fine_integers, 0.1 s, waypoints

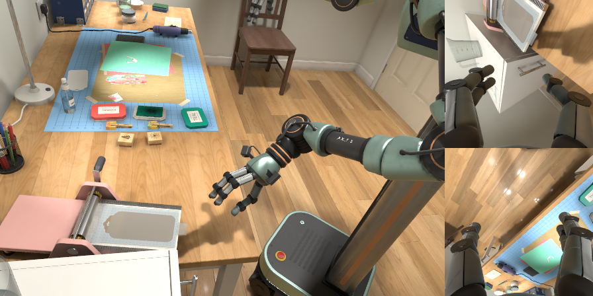R 656 -237 1077, 0 0 -100, 0 100 0, 126, tips 0 -75 146, 12 74 147, -12 74 147. L 257 550 925, 27 73 -62, -30 -55 -78, 80, tips 0 49 146, 12 -49 146, -12 -48 146. Camera 52 1000 1508, 36 -67 -65, -81 -57 13
65627,-23694,107739,-2,-31393,28,12610,0,-7488,14559,1152,7362,14675,-1151,7362,14675,25692,55031,92479,-21918,4975,-1445,8025,0,4888,14579,1152,-4856,14643,-1151,-4839,14643

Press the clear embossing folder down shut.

done
